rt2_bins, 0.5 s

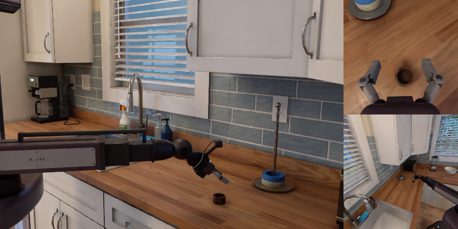R 792 143 87, 79 15 -59, 19 -98 0, 65. Camera 609 -1057 531, 0 98 -17, 100 1 1

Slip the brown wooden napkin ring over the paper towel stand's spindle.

0 115 123 129 130 128 126 17
